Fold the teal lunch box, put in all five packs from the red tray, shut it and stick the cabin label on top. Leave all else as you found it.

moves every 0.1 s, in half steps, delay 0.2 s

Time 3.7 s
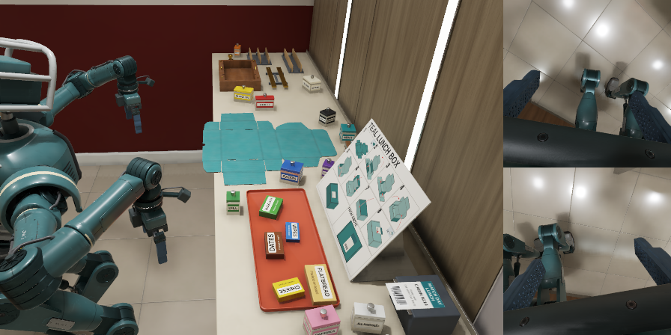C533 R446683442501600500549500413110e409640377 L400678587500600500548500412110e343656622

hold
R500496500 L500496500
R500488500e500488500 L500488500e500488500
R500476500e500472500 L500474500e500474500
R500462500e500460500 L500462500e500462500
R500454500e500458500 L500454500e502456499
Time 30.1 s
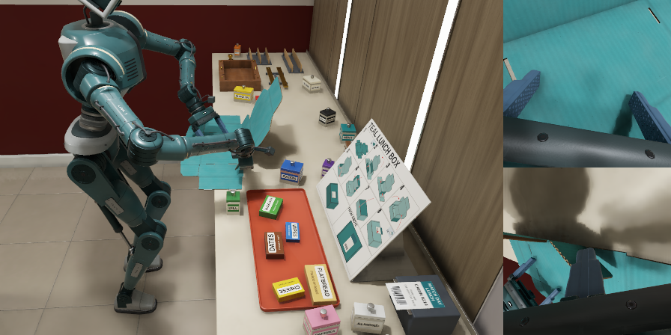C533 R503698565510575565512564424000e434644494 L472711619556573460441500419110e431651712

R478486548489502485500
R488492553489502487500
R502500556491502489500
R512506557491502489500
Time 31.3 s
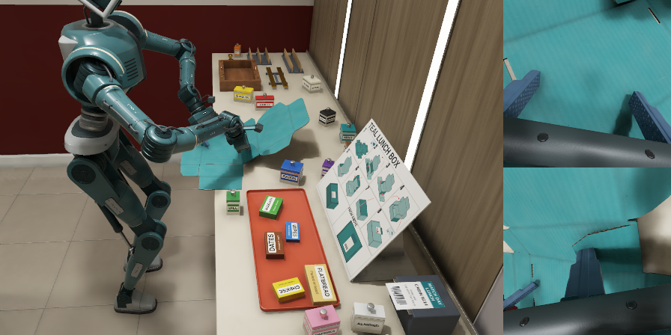C533 R505700592533576556525550417000e442647502 L472711619556572460441500419110e431651712

R436444449493478481500
R414476467490462469500 L506518502499496508500
R407502481487454463500 L514496503508486523500e534472479
R407512489487452461500 L522474506517474537496e559446458
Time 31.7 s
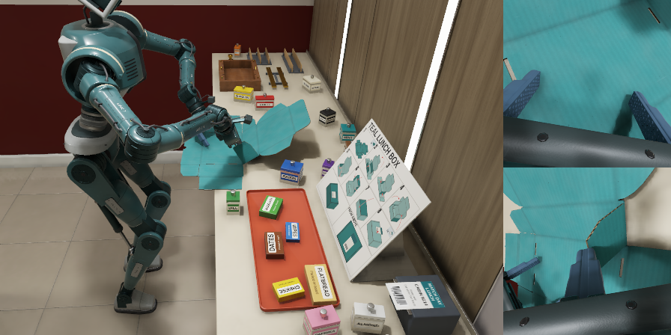C533 R494689582534575557538544419000e434641492 L472711619556573460441500419110e431651712

R406516493487452461500 L526474504517462543500e558454448
R404516495485452459500 L524490504515454545493e549472442
R408522497483454457500 L528500504513450545500
R414524501483458457500 L528502502513450543500
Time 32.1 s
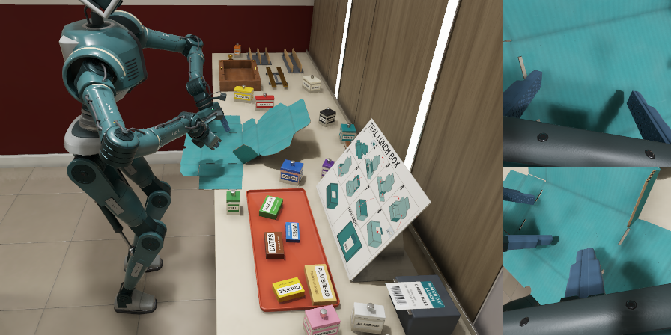C533 R473692580536571561574518435000e420638482 L477708620541589479461496408102e440644705

R421526508481464454500 L522512502511456539500
R427530510480468450500 L518520499510464531500
R435530513482474450500 L510530501505478518500
R441528516484476451500 L504536500502492506497
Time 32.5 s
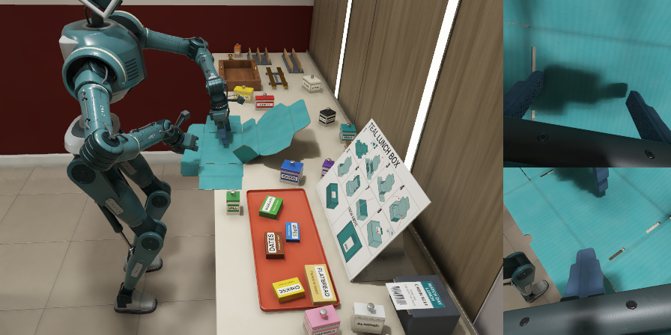C533 R455698581541567562590481460000e411638478 L482709621516599498496498400102e447642692

R442532518482478450500 L502530502
R444540518482478450500 L500524502
R459556513487484463500
R481572507493492481500
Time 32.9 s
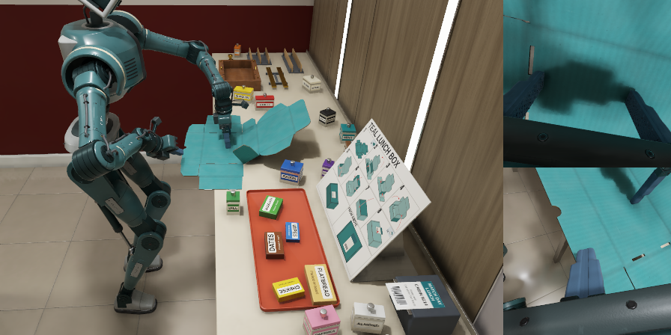C533 R441705584554558561581445481000e404647479 L483713620511599500503500400101e448644687

R506570502498496494500
R528552502
R538534501500500500500
R542522501
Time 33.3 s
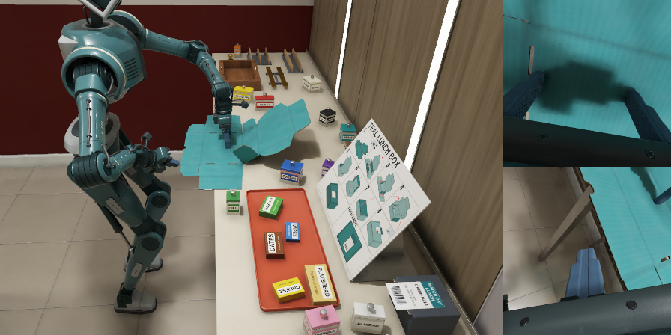C533 R438719585557553562574434489000e400657483 L483713620511599500503500400101e448644687

R532514500
R514506499 L500524500
hold
hold
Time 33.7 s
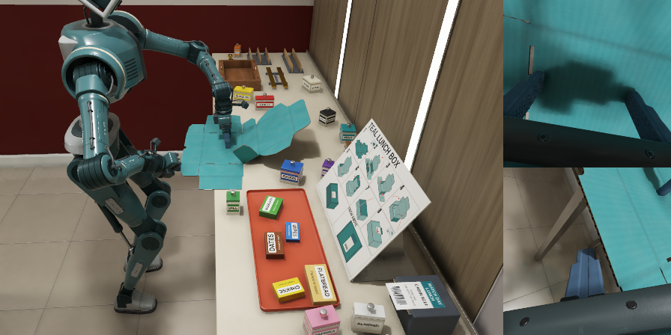C533 R445723586558553562574434488000e402660485 L483713620510599500503500400101e448644687

hold
hold
R502500498
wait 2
R502496500
R500476500
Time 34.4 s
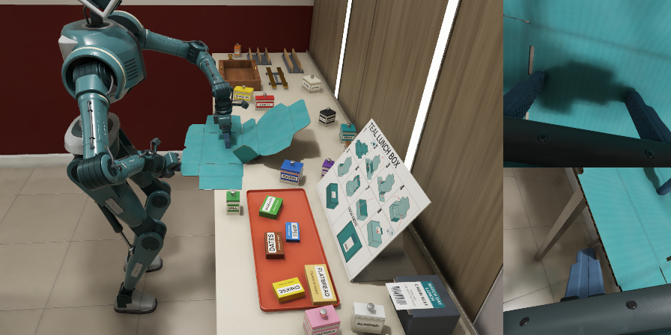C533 R445723585558553562574434488000e403660485 L483713620510599500503500400101e448645687

R500456502
R508448503500502506500
R516446501499502510500
R526446500499500518500
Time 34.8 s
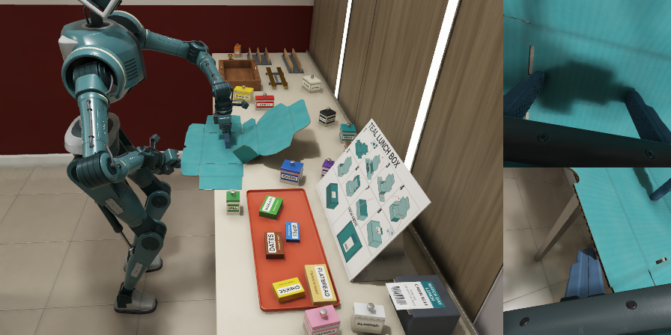C533 R445718586557553562574434488000e403657484 L483713620510599500503500400101e448645687

R530450500498500526500
R534452501498502530500
R536456501498502532500
R538458505497502534500
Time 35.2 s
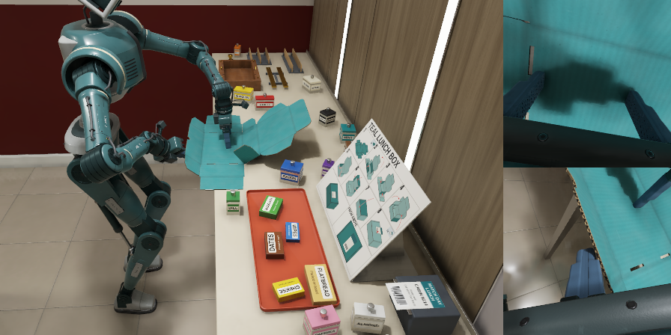C533 R448707585550561561582444488000e409649482 L483713620511599500504500400100e448645687

R541462511496500532500
R549474512498500526500
R556488506500500524500
R558506502500500524500 L498524502
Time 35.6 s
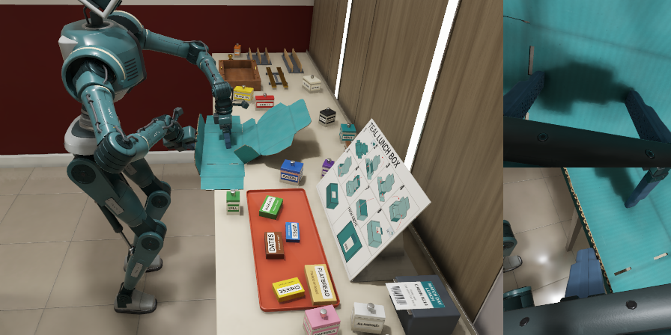C533 R455698586535574558593465488000e419641483 L483713620511599500504500400100e448645687

R556518502500500520500
R538516501501502512500
R512506499500502502500
R478490498499502486500
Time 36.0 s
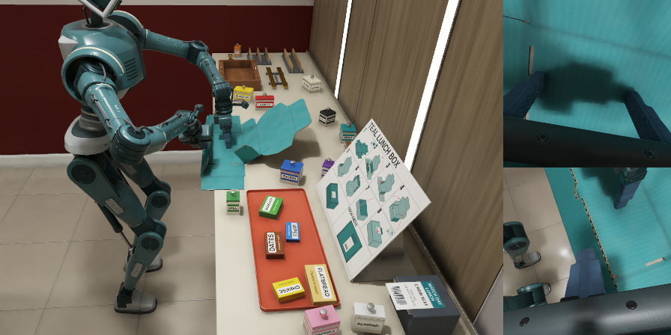C533 R466698587520579558598483489000e428639487 L483713620511599500504500400100e448645687

R452482498500502472500
R440500495503500464500
R443520490505498464500
R454530472505496484500
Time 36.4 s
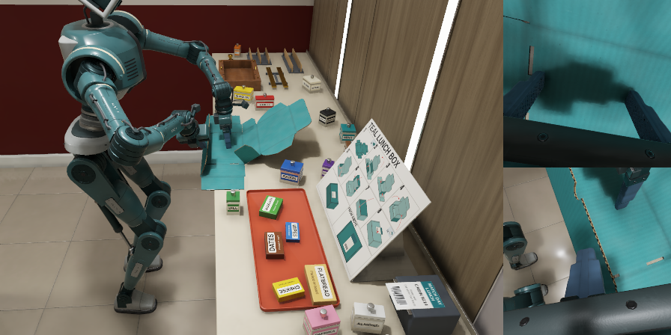C533 R461697587527577558596475488000e424639485 L483713620511599500504500400100e448645687

R467526455505494508500
R480518450504494524500
R488510453504494530500
R491504455502494532500
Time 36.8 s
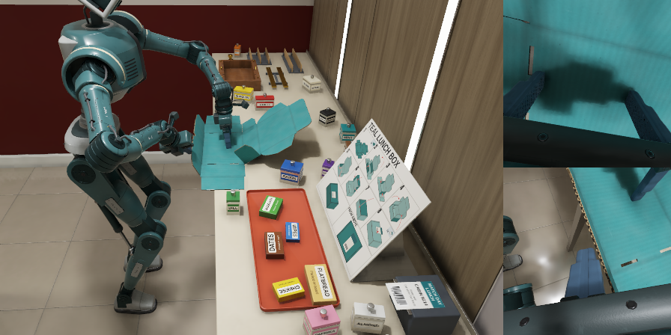C533 R451702581535571561593464490000e412639479 L483713620511599500504500400100e448645687

R491502455502496532500
R492502453503496534500
R490502453503494536500
R501494462504494530500
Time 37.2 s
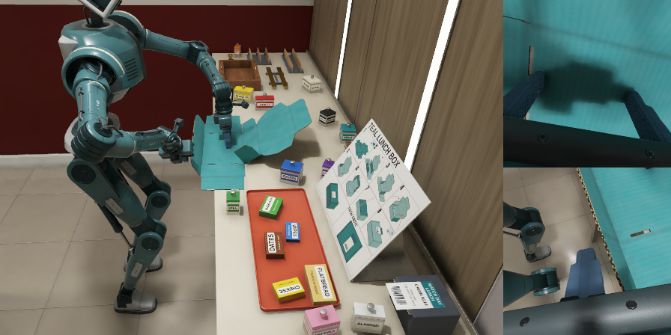C533 R448703571516576563599485493000e407630476 L483713620511599500504500400100e448645687

R528482480505496516500
R552474496
R564476507
R565482515498500500500
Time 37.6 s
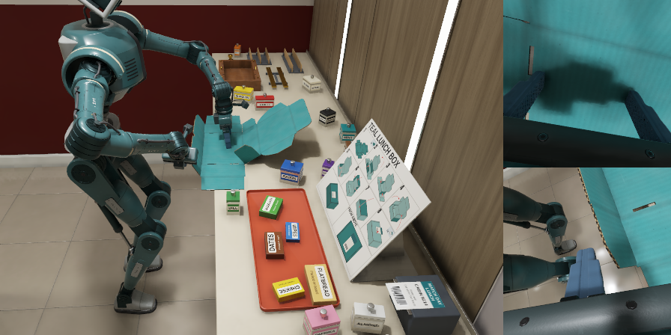C533 R450701563499575566600505496000e406628475 L483713620511599500504500400100e448645687

R560488527494500500500
R551490542490500499500
R538492553488500499500
R524494558486500499500
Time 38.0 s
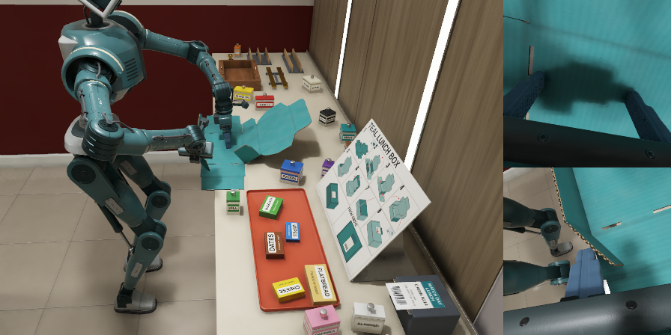C533 R462696566498576565600506496000e415630479 L483713620511599500504500400100e448645687

R507496561486502499500
R489502561488502499500e550500532
R474506558
R462514551
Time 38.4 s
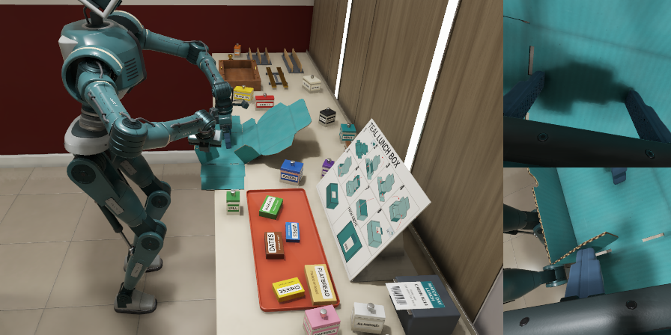C533 R467695578498582557600505496000e428632486 L483713620511599500504500400100e448645687

R453524541
R458522527
R475512512
hold
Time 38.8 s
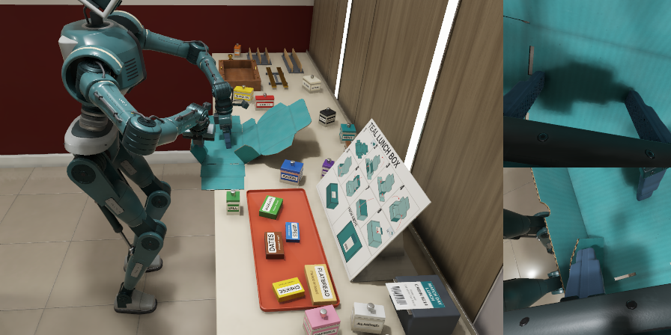C533 R459698589499584554600505495000e434634491 L483713620511599500504500400100e448645687

hold
R502502500
hold
Re492518499
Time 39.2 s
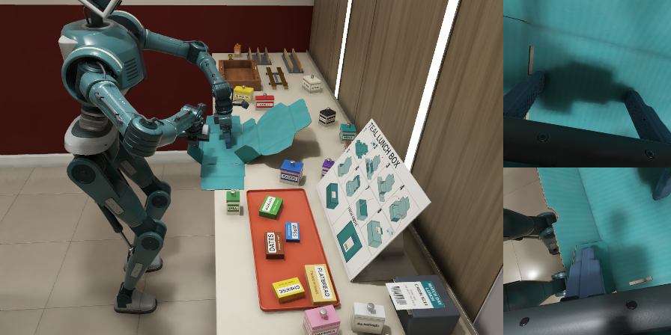C533 R456699590499584555600505495000e434635491 L483713620511599500504500400100e448645687

Re484536499
Re480542498
Re478546500
Re478548504
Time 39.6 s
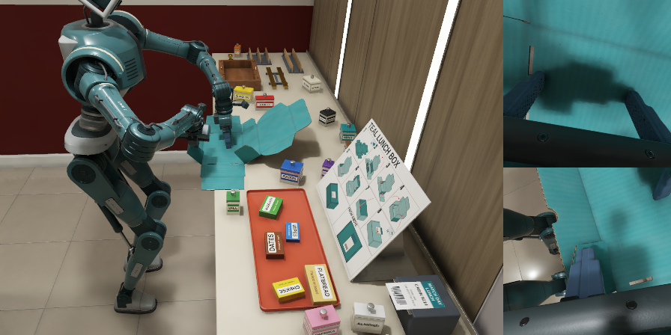C533 R456699590499584555600505495000e433639491 L483713620511599500504500400100e448645687

R502502502e478546504
Re477546508
Re477548510
Re475548512
